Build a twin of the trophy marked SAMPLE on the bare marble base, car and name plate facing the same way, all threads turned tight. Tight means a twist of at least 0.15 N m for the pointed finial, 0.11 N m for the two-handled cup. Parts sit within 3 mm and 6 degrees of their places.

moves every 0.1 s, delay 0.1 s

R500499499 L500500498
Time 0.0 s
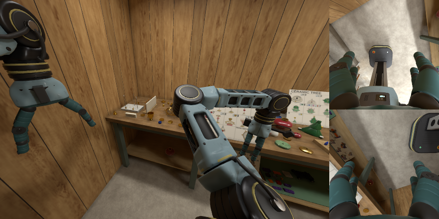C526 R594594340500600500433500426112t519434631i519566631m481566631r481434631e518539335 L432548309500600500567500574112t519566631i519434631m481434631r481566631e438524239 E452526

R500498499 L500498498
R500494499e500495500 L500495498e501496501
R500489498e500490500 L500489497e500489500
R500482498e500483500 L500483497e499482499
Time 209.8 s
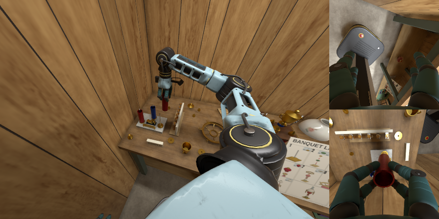C545 R500602372500600500468500405014t519485630i519515630m481514630r481485630e564566335 L436670235520592533504466594112t519566631i519434631m481434631r481566631e468612154 E458545

hold
hold
hold
hold
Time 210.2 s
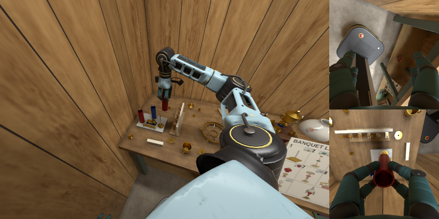C545 R500602372500600500468500405014t519485630i519515630m481514630r481485630e565566335 L436670235521592533504466594112t519566631i519434631m481434631r481566631e468612154 E458545

hold
R495501500
R489504501
R478510504500499500500
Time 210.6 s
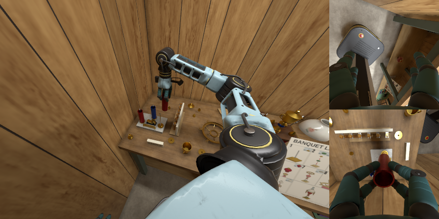C545 R500602372500600500468500405014t519485630i519515630m481514630r481485630e565566335 L436670235521592533504466594112t519566631i519434631m481434631r481566631e468612154 E458545

R470514506500498500500
R471514505
R477510504
R487505501501499500500
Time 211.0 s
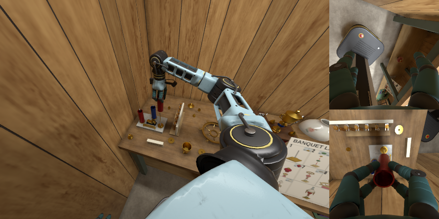C545 R492607374500600499470499405014t519485630i519515630m481514630r481485630e556569337 L436670235520592533504466594112t519566631i519434631m481434631r481566631e468612154 E458545

hold
hold
hold
hold
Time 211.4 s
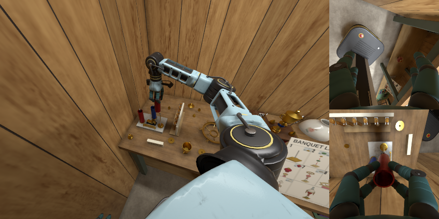C545 R489608375500600499470499404014t519485630i519515630m481514630r481485630e554569338 L436670235520592533504466594112t519566631i519434631m481434631r481566631e468612154 E458545

R504504498
R508510496
R511525496
R511540496
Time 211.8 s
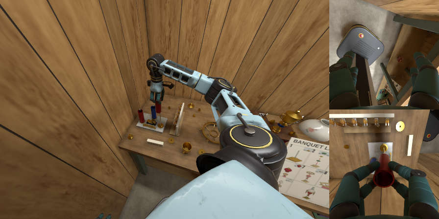C545 R490610374500600500470500404014t519485630i519515630m481514630r481485630e555570337 L436670235521592533504466594112t519566631i519434631m481434631r481566631e469612154 E458545

R508554497t499509496m501487495r501517493
R504562498
R501562498
R500558498
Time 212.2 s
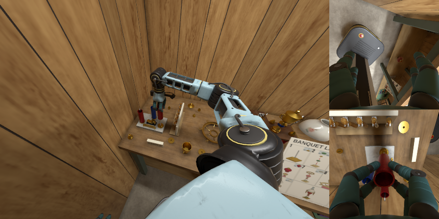C545 R492628374500600499471499404014t519485630i519515630m481514630r481485630e558574336 L436670235521592533504466594112t519566631i519434631m481434631r481566631e468612154 E458545

R500545498
R500531498
R500516499
R500507499
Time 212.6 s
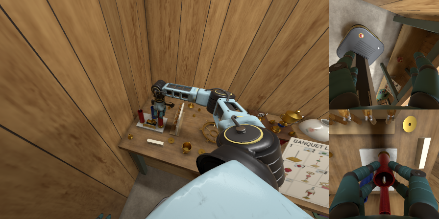C545 R492643374500600499470499404014t519485630i519515630m481515630r481485630e557579334 L436670235521592533504466594112t519566631i519434631m481434631r481566631e468612154 E458545

hold
hold
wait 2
R500500499
R500502499
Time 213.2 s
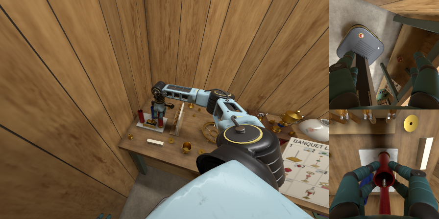C545 R492644374500600500470500404014t519485630i519515630m481515630r481485630e557580334 L436670235521592533504466594112t519566631i519434631m481434631r481566631e468612154 E458545

R500504498
R501505498
R501505498
R501505499
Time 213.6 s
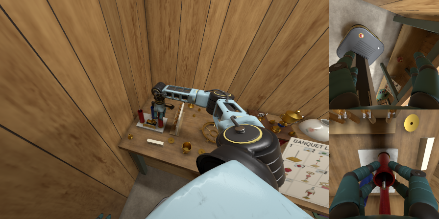C545 R492646374500600499470499404014t519485630i519515630m481515630r481485630e557580334 L436670235521592533504466594112t519566631i519434631m481434631r481566631e468612154 E458545

R500504499
R500504499
hold
R500501499
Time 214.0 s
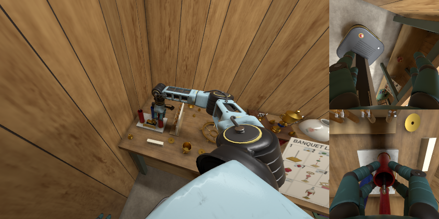C545 R492648374500600499470499404014t519485629i519515630m481514630r481485630e557581334 L436670235521592533504466594112t519566631i519434631m481434631r481566631e468612154 E458545

hold
R500499499
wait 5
Rt499507497i501484492m501488495r501515494
Rt500503499i500492497m500494498r500507498
Rt500499500i500501500m500501500r500499500
Rt500498500i500503500m500503500r500498500
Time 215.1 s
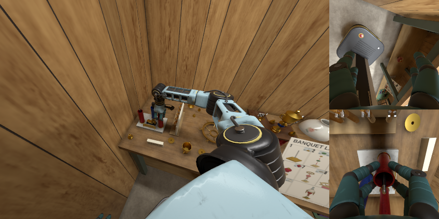C545 R492647374500600500470500404015t519485630i519516630m481515630r481485630e557581334 L436670235521592533504466594112t519566631i519434631m481434631r481566631e468612154 E458545

Rt500496500i500504500m500505500r500496500
Rt499488500i500511500m500513500r500488500
Rt499486501i500512500m500514500r500486500
Rt499492501i500508500m500509500r500491500
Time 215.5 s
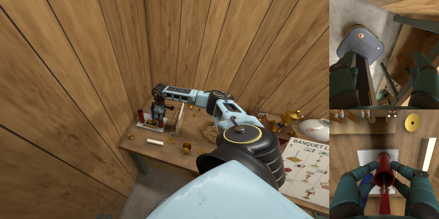C545 R492647374500600500470500404026t519479630i519521630m481521630r481479631e557581334 L436670235521592533504466594112t519566631i519434631m481434631r481566631e468612154 E458545

Rt500498501m500503501r500497500
R500496499
R500490499
R500478499
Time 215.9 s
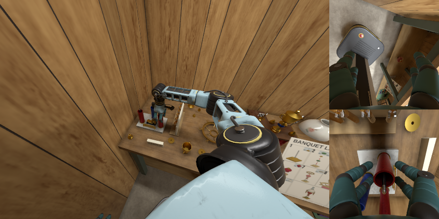C545 R492647374500600499470500404042t519471631i519529631m481529631r481471631e557581334 L436670235521592533504466594112t519566631i519434631m481434631r481566631e468612154 E458545

R500466499i500500501
R500457499
R500453499
R501459499
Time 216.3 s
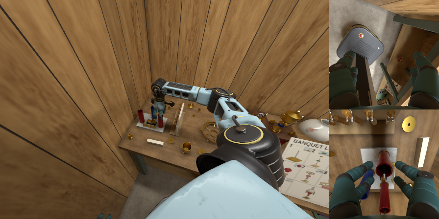C545 R492638374500600500470500404042t519471631i519529631m481529631r481471631e558578335 L436670235521592533504466594112t519566631i519434631m481434631r481566631e468612154 E458545

R500469498
R500481499
hold
hold
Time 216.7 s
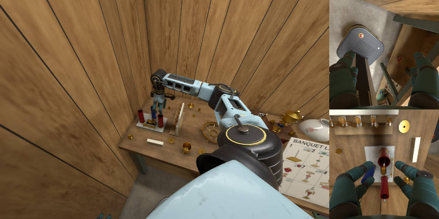C545 R492627374500600500470500404041t519471631i519529631m481529631r481471631e559574335 L436670235521592533504466594112t519566631i519434631m481434631r481566631e468612154 E458545

hold
hold
B495502495
B484507485
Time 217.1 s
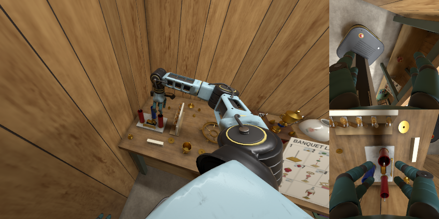C545 R492626374500600499470500404041t519471631i519529631m481529631r481471631e558574335 L436670235521592533504466594112t519566631i519434631m481434631r481566631e468612154 E458545

B470514472
B457519460
B449523452
B447525450
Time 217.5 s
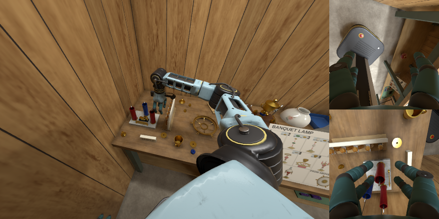C545 R493626372500600499470500404041t519471631i519529631m481529631r481471631e557574338 L437670234521592533504466594112t519566631i519434631m481434631r481566631e469611154 E458545

B450524452
B456520459
B467515469
B481508482
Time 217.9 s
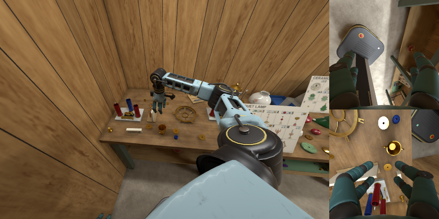C545 R492626374500600500470500404041t519471631i519529631m481529631r481471631e556574339 L436670236520592533504465594112t519566631i519434631m481434631r481566631e468612157 E458545

hold
hold
hold
hold
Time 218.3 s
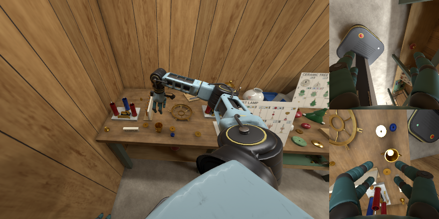C545 R492626374500600499470499404041t519471631i519529631m481529631r481471631e558574335 L436670235521592533504466594112t519566631i519434631m481434631r481566631e468612154 E458545

hold
hold
hold
hold
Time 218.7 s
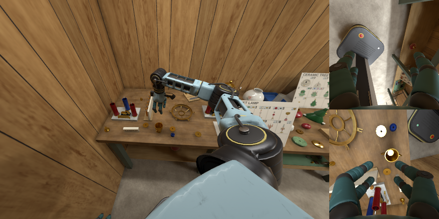C545 R492626374500600500470500404041t519471631i519529631m481529631r481471631e558574336 L436670235520592533504465594112t519566631i519434631m481434631r481566631e468612154 E458545

R503505499500504500500
R507511497500510500500
R515523495500520500500
R522534495500529500500
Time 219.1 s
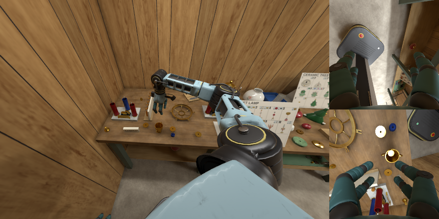C545 R494628373500600500464500407041t519471631i519529631m481529631r481471631e560575335 L436670235521592533504466594112t519566631i519434631m481434631r481566631e469612154 E458545

R527545494500537500500
R531551494500541500500
R533555493500544500500
R533555493501545500500
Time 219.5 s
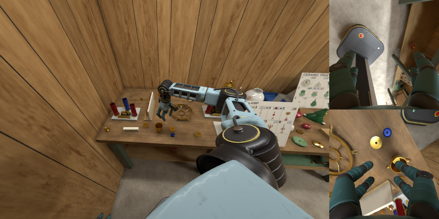C545 R502643372500600499429499429041t519471631i519529631m481529631r481471631e566577332 L436670235521592533504466594112t519566631i519434631m481434631r481566631e468612154 E458545

R531552493501543500500
R528547493500538500500
R520537495500527500500
R512526497500516500500
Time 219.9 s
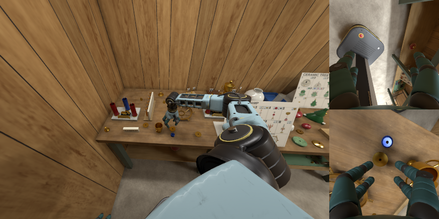C545 R512661370500600500404500470041t519471631i519529631m481529631r481471631e571579329 L436670235521592533504466594112t519566631i519434631m481434631r481566631e468612154 E458545

R505514498501507500500
hold
hold
hold
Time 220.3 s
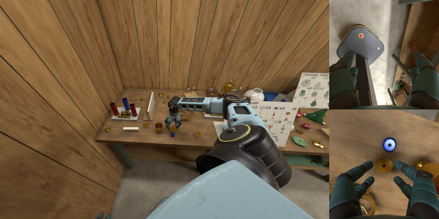C545 R515666370500600500402500480041t519471631i519529631m481529631r481471631e571581328 L436670235521592533504466594112t519566631i519434631m481434631r481566631e468612154 E458545

R500503498
R501507498
R501514497
R501518498500501499500
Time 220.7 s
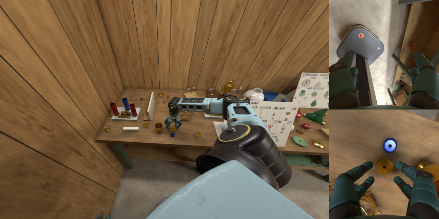C545 R515668369500600500402500480041t519471631i519529631m481529631r481471631e571581328 L436670235521592533504466594112t519566631i519434631m481434631r481566631e468612154 E458545

R500518498
R500514498500500500500
R500508499
hold
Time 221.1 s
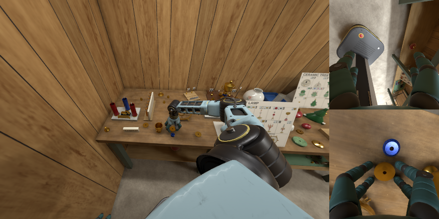C545 R515674369500600500402500480041t519471631i519529631m481529631r481471631e569584328 L436670235521592533504466594112t519566631i519434631m481434631r481566631e468612154 E458545

R500500499
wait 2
Rt500512500i500488500m500488500r500511500
Rr500512500
Rt500505500i500495499m500495499r500505500
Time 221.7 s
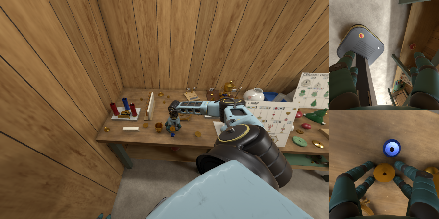C545 R515674369500600500402500480037t519474631i519527632m481527631r481473631e569585328 L436670235521592533504466594112t519566631i519434631m481434631r481566631e468612154 E458545

Rt500502499i500493498m500493498r500506499
Rt500506497i500487495m500487495r500512496
Rt500510496i500483494m500483494r500517494
Rm500486495
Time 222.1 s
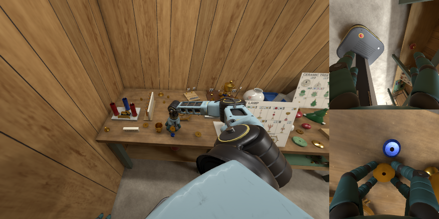C545 R515674369500600500402500480024t519480631i519520631m481520631r481478631e569585328 L436670235521592533504466594112t519566631i519434631m481434631r481566631e468612154 E458545

hold
hold
R500494499t499507498
R500487499
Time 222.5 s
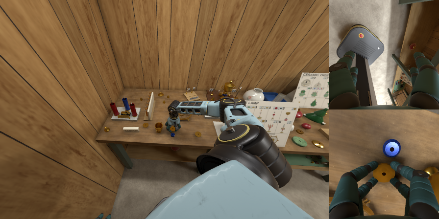C545 R515674369500600500402500480022t519481630i519520631m481519630r481479631e569585328 L436670235521592533504466594112t519566631i519434631m481434631r481566631e468612154 E458545

R500474499
R500462500500499500500
R500450503500497500500
R498443507500494500500
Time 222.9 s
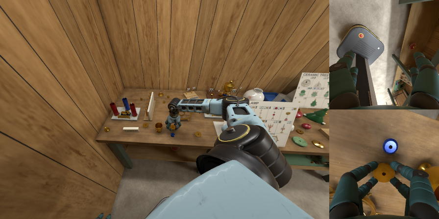C545 R515668369500600500402500480023t519481630i519520631m481519630r481479631e571581328 L436670235521592533504466594112t519566631i519434631m481434631r481566631e468612154 E458545

R497439510500491500500
R497438512499489499500
R497438513499488499500
R497438513499488500500
